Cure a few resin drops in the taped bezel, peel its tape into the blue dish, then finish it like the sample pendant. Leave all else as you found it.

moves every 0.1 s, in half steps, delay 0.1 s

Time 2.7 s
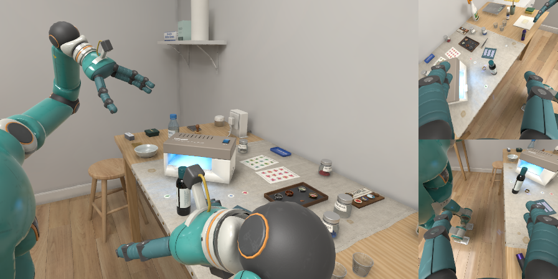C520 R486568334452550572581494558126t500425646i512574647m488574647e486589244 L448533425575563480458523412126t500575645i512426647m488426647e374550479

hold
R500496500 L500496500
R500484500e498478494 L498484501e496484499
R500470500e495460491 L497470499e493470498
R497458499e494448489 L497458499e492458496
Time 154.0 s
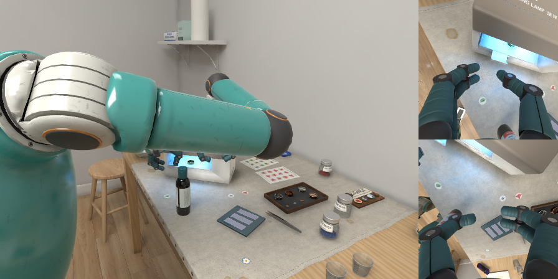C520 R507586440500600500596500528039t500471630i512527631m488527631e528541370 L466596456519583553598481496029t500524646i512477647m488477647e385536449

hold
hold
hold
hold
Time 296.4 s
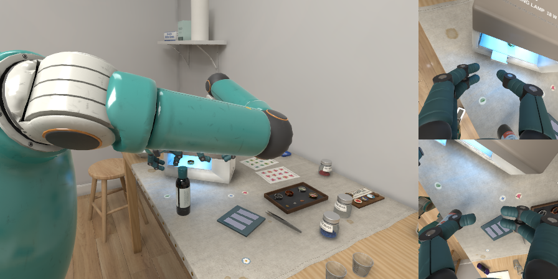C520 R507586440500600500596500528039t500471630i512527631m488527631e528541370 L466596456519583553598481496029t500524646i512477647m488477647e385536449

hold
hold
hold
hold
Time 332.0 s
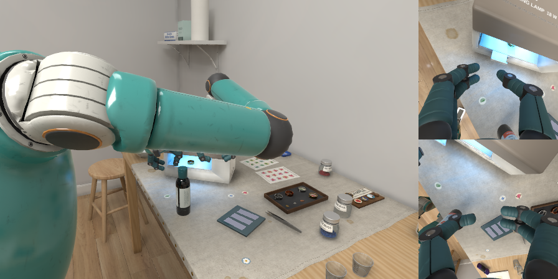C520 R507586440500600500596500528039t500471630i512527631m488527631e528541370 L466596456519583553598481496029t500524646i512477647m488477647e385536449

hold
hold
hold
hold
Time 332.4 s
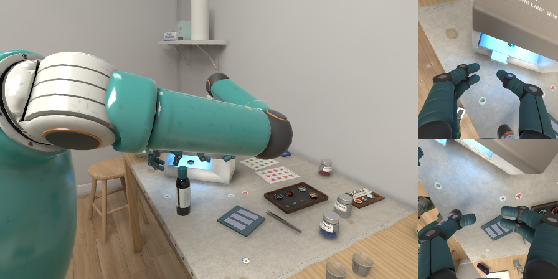C520 R507586440500600500596500528039t500471630i512527631m488527631e528541370 L466596456519583553598481496029t500524646i512477647m488477647e385536449

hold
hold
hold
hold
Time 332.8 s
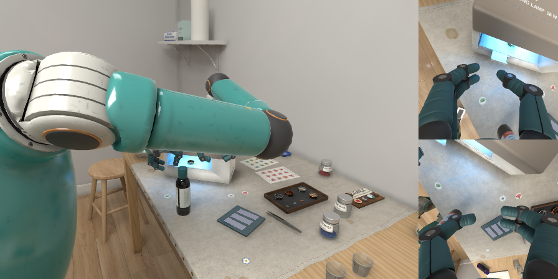C520 R507586440500600500596500528039t500471630i512527631m488527631e528541370 L466596456519583553598481496029t500524646i512477647m488477647e385536449

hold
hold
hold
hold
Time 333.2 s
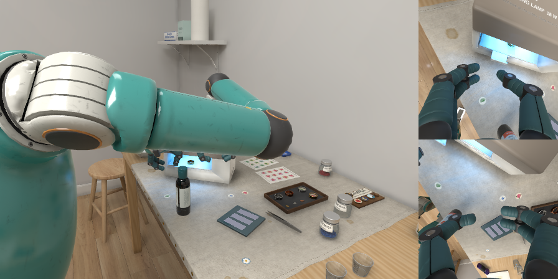C520 R507586440500600500596500528039t500471630i512527631m488527631e528541370 L466596456519583553598481496029t500524646i512477647m488477647e385536449

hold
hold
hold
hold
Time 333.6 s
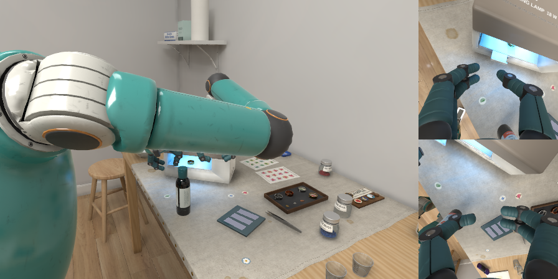C520 R507586440500600500596500528039t500471630i512527631m488527631e528541370 L466596456519583553598481496029t500524646i512477647m488477647e385536449

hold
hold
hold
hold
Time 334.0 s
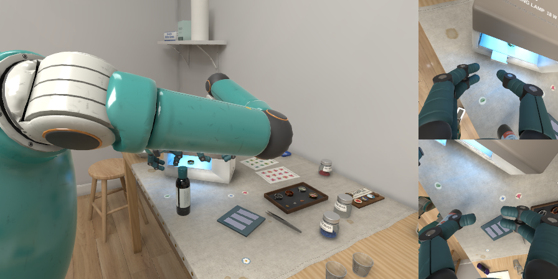C520 R507586440500600500596500528039t500471630i512527631m488527631e528541370 L466596456519583553598481496029t500524646i512477647m488477647e385536449

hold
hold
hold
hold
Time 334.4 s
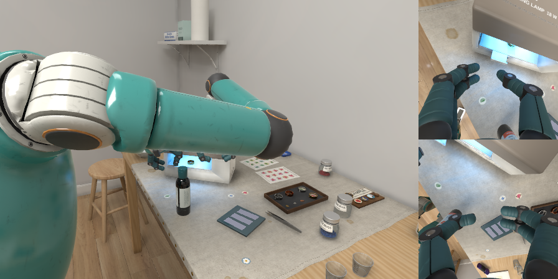C520 R507586440500600500596500528039t500471630i512527631m488527631e528541370 L466596456519583553598481496029t500524646i512477647m488477647e385536449

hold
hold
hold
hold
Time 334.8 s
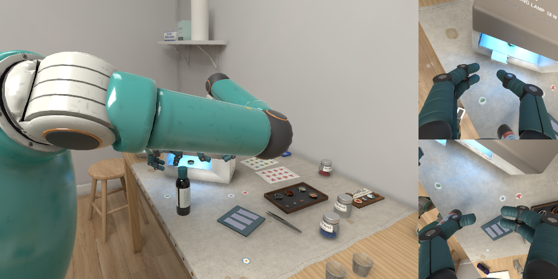C520 R507586440500600500596500528039t500471630i512527631m488527631e528541370 L466596456519583553598481496029t500524646i512477647m488477647e385536449

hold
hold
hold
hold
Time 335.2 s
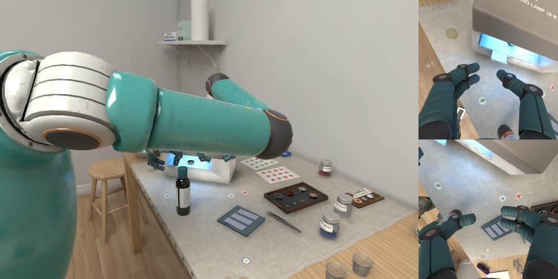C520 R507586440500600500596500528039t500471630i512527631m488527631e528541370 L466596456519583553598481496029t500524646i512477647m488477647e385536449

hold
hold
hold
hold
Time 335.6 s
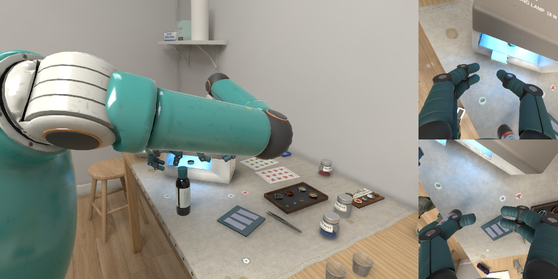C520 R507586440500600500596500528039t500471630i512527631m488527631e528541370 L466596456519583553598481496029t500524646i512477647m488477647e385536449

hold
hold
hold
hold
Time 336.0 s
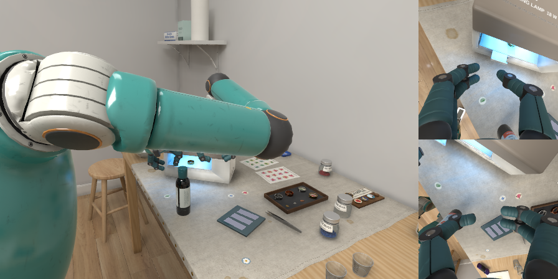C520 R507586440500600500596500528039t500471630i512527631m488527631e528541370 L466596456519583553598481496029t500524646i512477647m488477647e385536449

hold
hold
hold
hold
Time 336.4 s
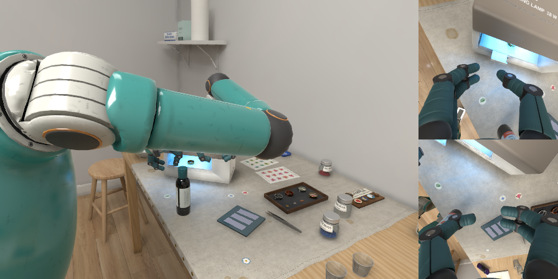C520 R507586440500600500596500528039t500471630i512527631m488527631e528541370 L466596456519583553598481496029t500524646i512477647m488477647e385536449

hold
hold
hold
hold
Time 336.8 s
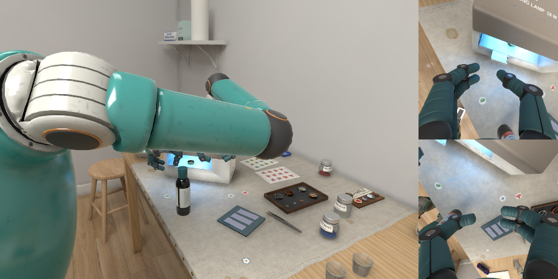C520 R507586440500600500596500528039t500471630i512527631m488527631e528541370 L466596456519583553598481496029t500524646i512477647m488477647e385536449

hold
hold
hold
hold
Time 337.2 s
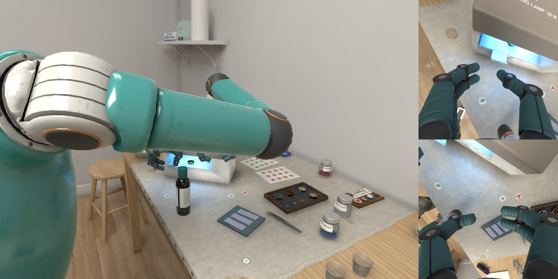C520 R507586440500600500596500528039t500471630i512527631m488527631e528541370 L466596456519583553598481496029t500524646i512477647m488477647e385536449

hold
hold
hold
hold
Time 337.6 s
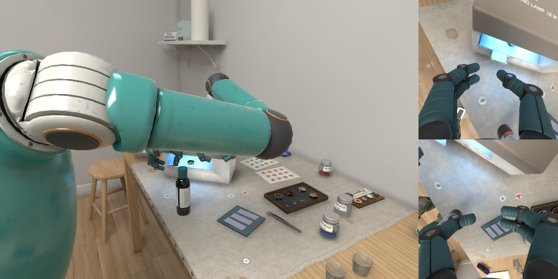C520 R507586440500600500596500528039t500471630i512527631m488527631e528541370 L466596456519583553598481496029t500524646i512477647m488477647e385536449

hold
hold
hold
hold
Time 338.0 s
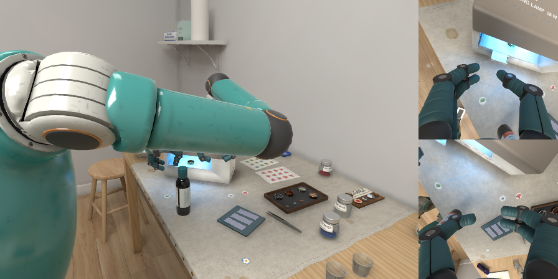C520 R507586440500600500596500528039t500471630i512527631m488527631e528541370 L466596456519583553598481496029t500524646i512477647m488477647e385536449

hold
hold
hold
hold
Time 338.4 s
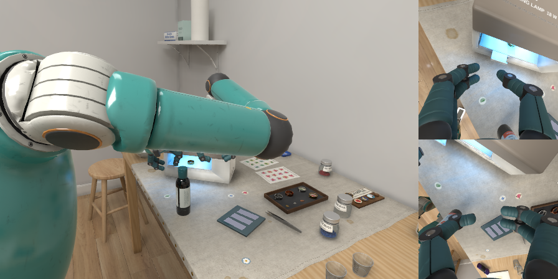C520 R507586440500600500596500528039t500471630i512527631m488527631e528541370 L466596456519583553598481496029t500524646i512477647m488477647e385536449

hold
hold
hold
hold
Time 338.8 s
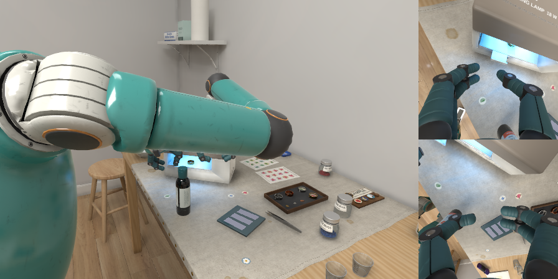C520 R507586440500600500596500528039t500471630i512527631m488527631e528541370 L466596456519583553598481496029t500524646i512477647m488477647e385536449

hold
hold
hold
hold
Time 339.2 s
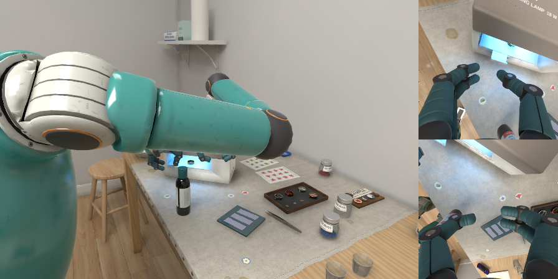C520 R507586440500600500596500528039t500471630i512527631m488527631e528541370 L466596456519583553598481496029t500524646i512477647m488477647e385536449

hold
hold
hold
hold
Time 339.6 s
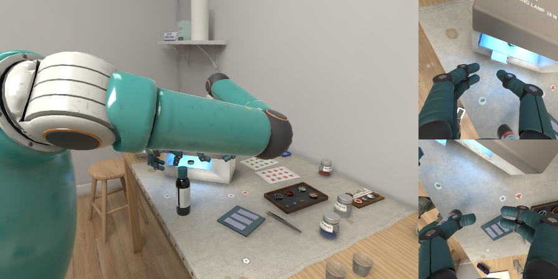C520 R507586440500600500596500528039t500471630i512527631m488527631e528541370 L466596456519583553598481496029t500524646i512477647m488477647e385536449

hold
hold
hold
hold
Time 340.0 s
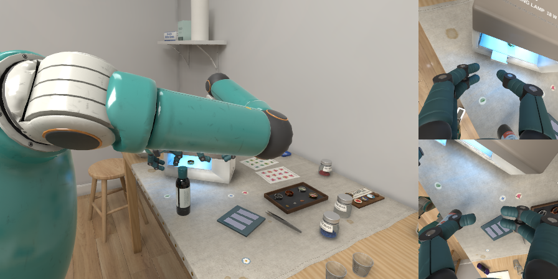C520 R507586440500600500596500528039t500471630i512527631m488527631e528541370 L466596456519583553598481496029t500524646i512477647m488477647e385536449

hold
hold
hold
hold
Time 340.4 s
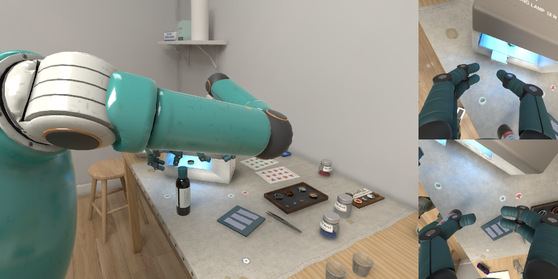C520 R507586440500600500596500528039t500471630i512527631m488527631e528541370 L466596456519583553598481496029t500524646i512477647m488477647e385536449

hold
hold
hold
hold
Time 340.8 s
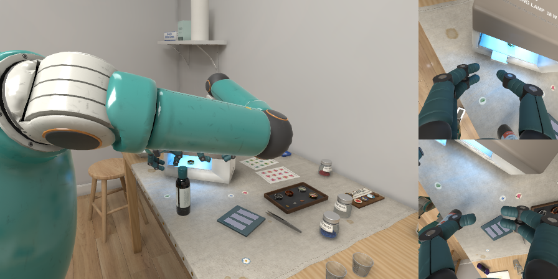C520 R507586440500600500596500528039t500471630i512527631m488527631e528541370 L466596456519583553598481496029t500524646i512477647m488477647e385536449

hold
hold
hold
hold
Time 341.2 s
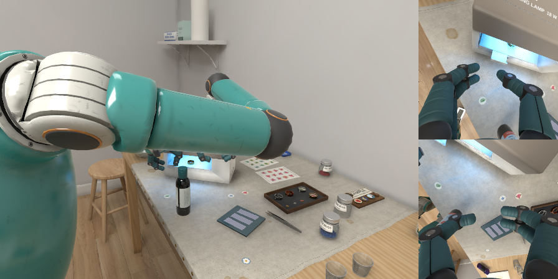C520 R507586440500600500596500528039t500471630i512527631m488527631e528541370 L466596456519583553598481496029t500524646i512477647m488477647e385536449

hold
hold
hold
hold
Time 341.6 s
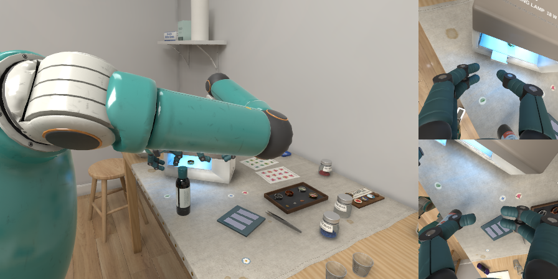C520 R507586440500600500596500528039t500471630i512527631m488527631e528541370 L466596456519583553598481496029t500524646i512477647m488477647e385536449

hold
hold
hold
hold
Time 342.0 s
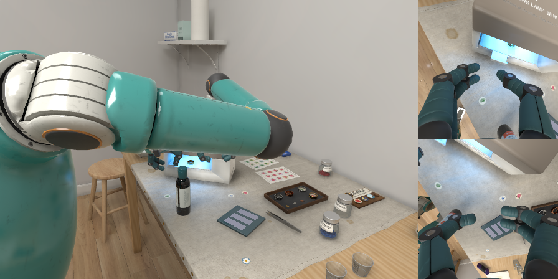C520 R507586440500600500596500528039t500471630i512527631m488527631e528541370 L466596456519583553598481496029t500524646i512477647m488477647e385536449

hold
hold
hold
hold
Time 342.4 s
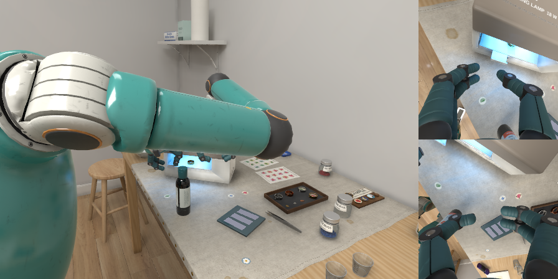C520 R507586440500600500596500528039t500471630i512527631m488527631e528541370 L466596456519583553598481496029t500524646i512477647m488477647e385536449

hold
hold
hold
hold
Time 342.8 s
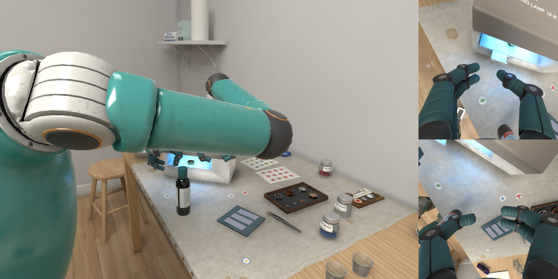C520 R507586440500600500596500528039t500471630i512527631m488527631e528541370 L466596456519583553598481496029t500524646i512477647m488477647e385536449

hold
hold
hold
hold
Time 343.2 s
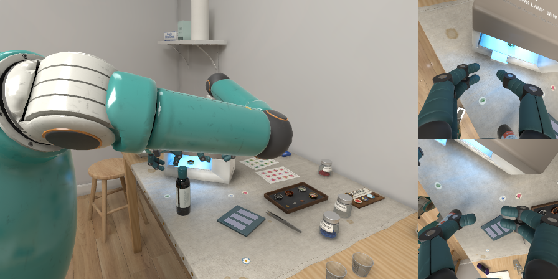C520 R507586440500600500596500528039t500471630i512527631m488527631e528541370 L466596456519583553598481496029t500524646i512477647m488477647e385536449

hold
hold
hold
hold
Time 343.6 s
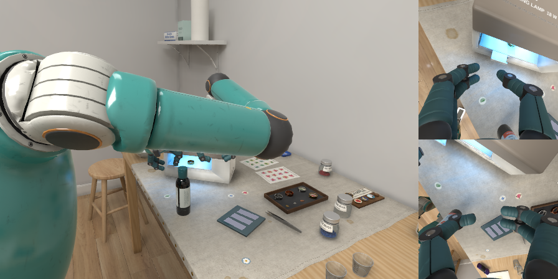C520 R507586440500600500596500528039t500471630i512527631m488527631e528541370 L466596456519583553598481496029t500524646i512477647m488477647e385536449

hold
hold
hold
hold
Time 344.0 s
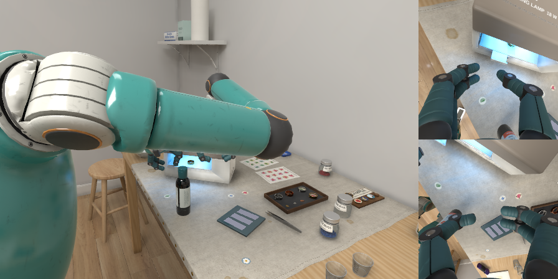C520 R507586440500600500596500528039t500471630i512527631m488527631e528541370 L466596456519583553598481496029t500524646i512477647m488477647e385536449

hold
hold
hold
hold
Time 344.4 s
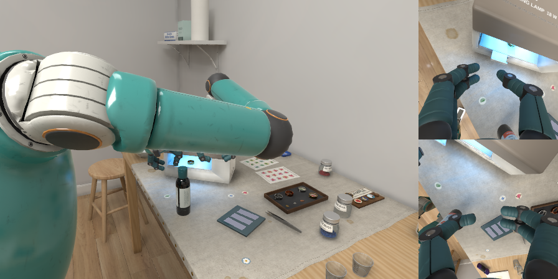C520 R507586440500600500596500528039t500471630i512527631m488527631e528541370 L466596456519583553598481496029t500524646i512477647m488477647e385536449

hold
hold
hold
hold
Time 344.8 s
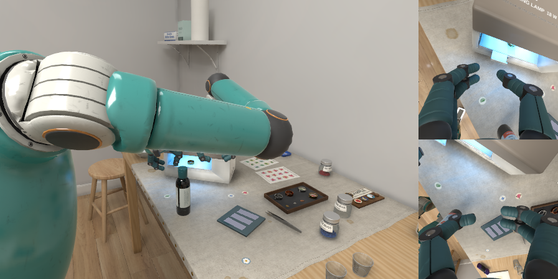C520 R507586440500600500596500528039t500471630i512527631m488527631e528541370 L466596456519583553598481496029t500524646i512477647m488477647e385536449

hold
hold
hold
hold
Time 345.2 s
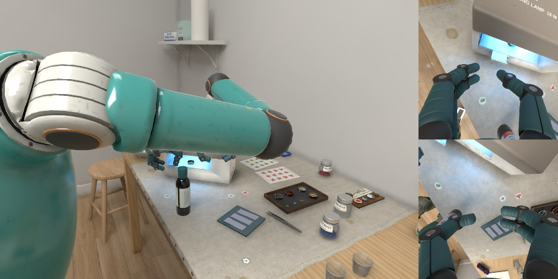C520 R507586440500600500596500528039t500471630i512527631m488527631e528541370 L466596456519583553598481496029t500524646i512477647m488477647e385536449

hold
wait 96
L503502508500498500500
L507506519500496500500
L509510533500492500500
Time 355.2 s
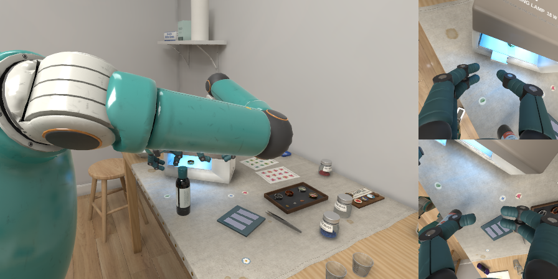C520 R507586440500600500596500528039t500471630i512527631m488527631e528541370 L466597457518583553598481496029t500524646i512477647m488477647e386536448

L513514542500488500500
L511516538500490500500
L507520527500494500500
L503520514
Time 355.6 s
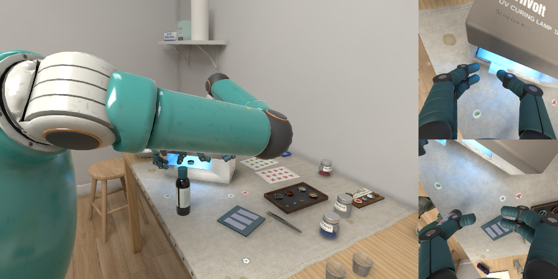C520 R507586440500600500596500528039t500471630i512527631m488527631e528541370 L469600465514583554598481504029t500524646i512477647m488477647e388538446

L501516502
L499508490
L495502480
L491500467
